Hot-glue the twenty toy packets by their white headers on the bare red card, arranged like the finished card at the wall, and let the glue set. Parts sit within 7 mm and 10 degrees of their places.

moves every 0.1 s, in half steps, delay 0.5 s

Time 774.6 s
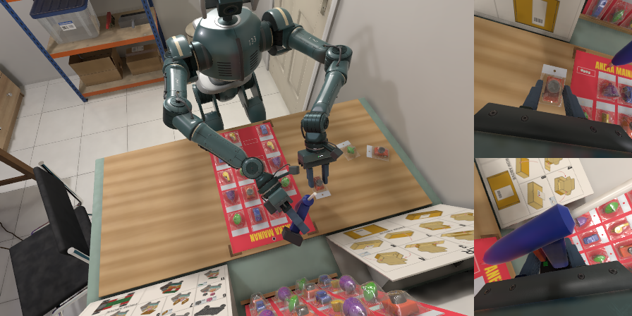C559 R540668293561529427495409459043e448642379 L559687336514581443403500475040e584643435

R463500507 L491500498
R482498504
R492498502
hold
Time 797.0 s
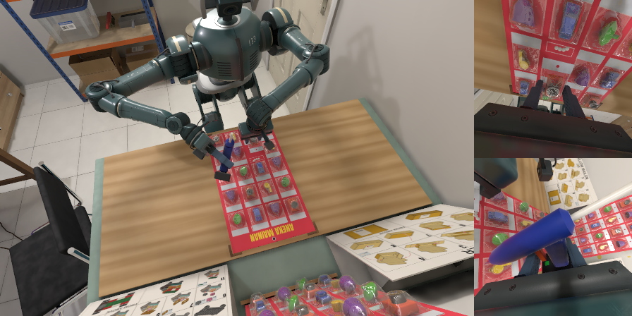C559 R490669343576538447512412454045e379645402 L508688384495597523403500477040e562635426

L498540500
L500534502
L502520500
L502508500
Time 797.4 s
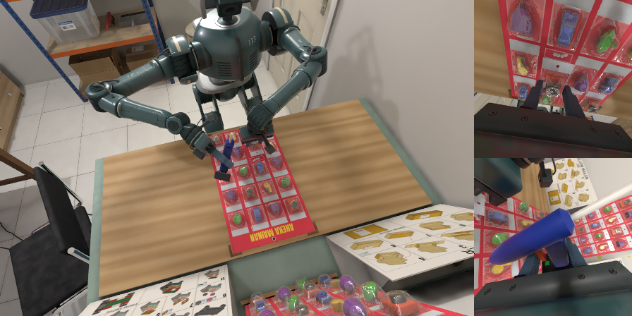C559 R490669343576538447512412454045e379645402 L509691382495597523403500477040e561637425

L500504500
L500504500500500500515
hold
hold
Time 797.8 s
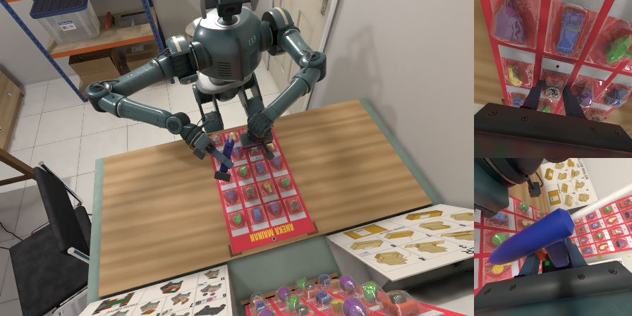C559 R490669343576538447512412454045e379645402 L509699381495597523403500477040e561641425

hold
hold
hold
L502492500
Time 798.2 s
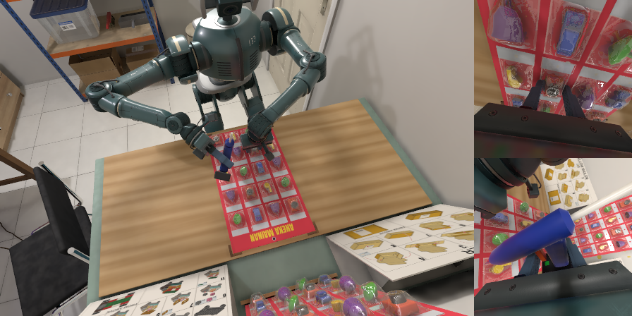C559 R490669343576537447512412454045e379645402 L509700381494597523403500477041e561642425

L502480500
L500456500
L500442500
L500450500
L498470500
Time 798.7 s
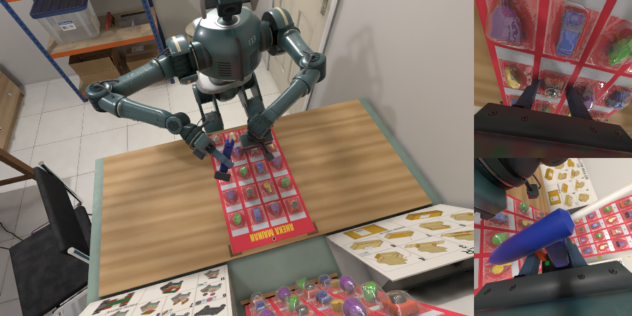C559 R490669343576538447512412454045e379645402 L509700381495597523403500477054e561642425

L500486500
L500496500
hold
hold
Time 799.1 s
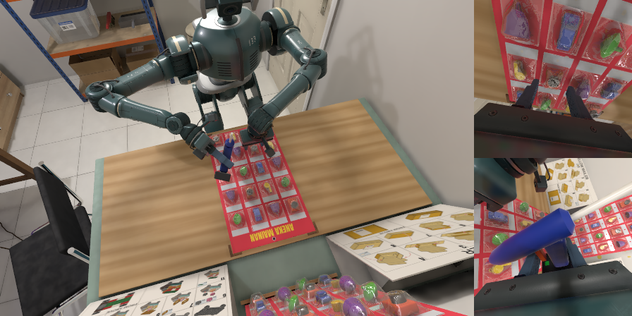C559 R490669343576537447512412454045e379645402 L509692381495597523403500477055e561638425

B500500502
B500500511
B500500523
B500500535
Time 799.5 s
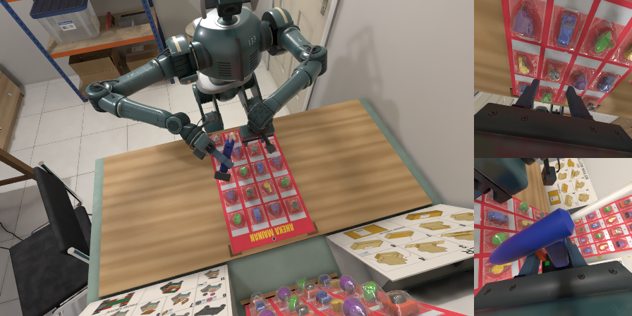C559 R490669343576538447512412454045e379645402 L509688381495597523403500477055e560636426

B500500545
B500500554
B499500562
B499500569
B500500574
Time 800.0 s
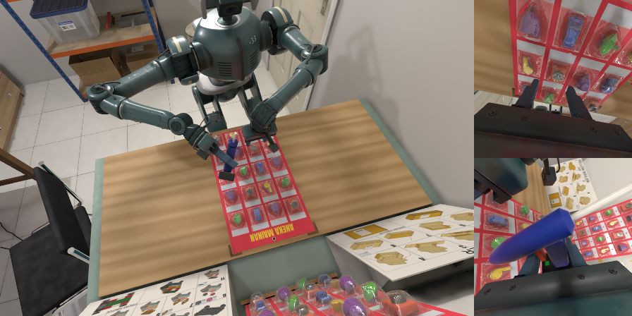C559 R495669343578537449513412455045e382645399 L512688382494597523403500474055e562636428

B500500577
B500500578
B499500577
B499500573
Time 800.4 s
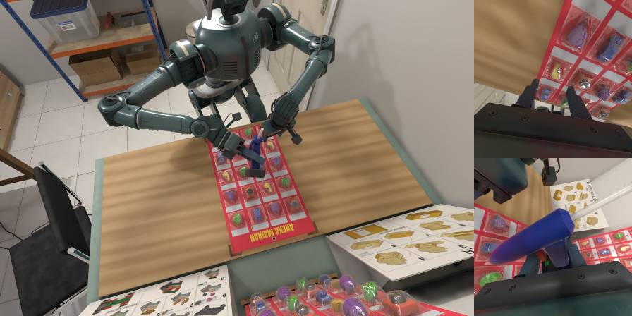C559 R518669347585538462520412457045e397645384 L529688388490597522409500459055e571636442

B500500568
B500500562
B500500554
B500500544
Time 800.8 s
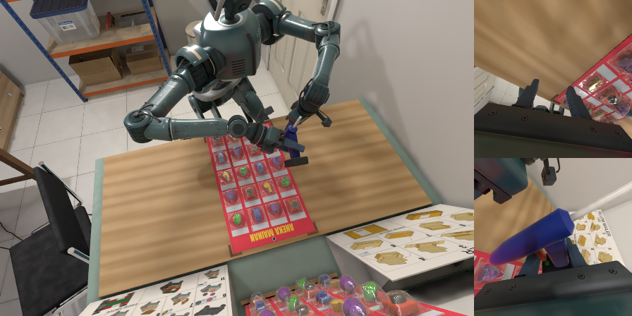C559 R549669359591538483529412463045e424645367 L551688401485597519421500439055e579636463

B500500533
B500500521
B500500510
hold
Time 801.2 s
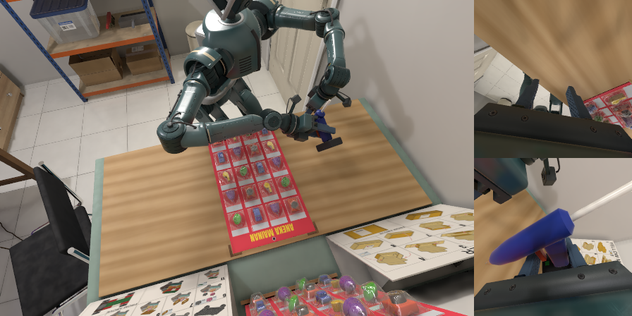C559 R575669375593538502536412470045e450645357 L567688417482597516435500424055e582636484

hold
hold
hold
R501500504502498501500 L499494506
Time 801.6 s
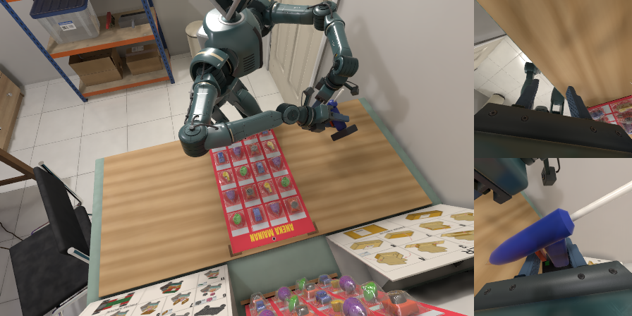C559 R586669386592538512539412474045e464645355 L574688427480597513444500417055e582636494

R503500512505494503500 L495486515
R506504527510488506500 L490464535
R510508543515480511500 L486446553
R509508549519476518500 L483438561
